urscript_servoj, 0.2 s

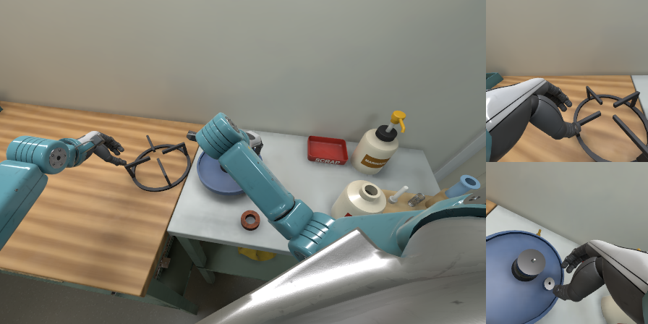R joints 21 0 -20 107 -36 -115 67, 446 -226 111, 0 -1 -100, 41 -91 0, 37, tips 15 21 124, 24 73 125, 7 72 126. L joints 55 19 -53 67 42 -49 48, 634 87 113, 2 -42 -91, -100 -4 0, 37, tips 15 -21 124, 21 -72 125, 4 -73 125. Torso joints 398. Base. Head -28 52. Camera 107 -35 607, 54 -29 -79, -47 -88 0
servoj([0.3684, -0.0082, -0.3476, 1.8599, -0.6204, -2.0115, 1.1779]) # right
rq_move(157) # right
set_thumb([0.015, 0.021, 0.124]) # right
set_index([0.024, 0.073, 0.125]) # right
set_middle([0.007, 0.072, 0.126]) # right
servoj([0.9633, 0.3374, -0.9287, 1.1657, 0.7291, -0.8627, 0.8340]) # left
rq_move(158) # left
set_thumb([0.015, -0.021, 0.124]) # left
set_index([0.021, -0.072, 0.125]) # left
set_middle([0.004, -0.073, 0.125]) # left
set_torso([0.398])
set_base([0.000, 0.000, 0.0000])
set_head([-0.4872, 0.9081])

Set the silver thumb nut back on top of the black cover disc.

servoj([0.3665, -0.0080, -0.3476, 1.8585, -0.6197, -2.0081, 1.1798]) # right
rq_move(156) # right
set_thumb([0.015, 0.020, 0.124]) # right
set_middle([0.007, 0.073, 0.126]) # right
rq_move(159) # left
set_thumb([0.015, -0.020, 0.124]) # left
set_base([0.000, 0.000, 0.0002])
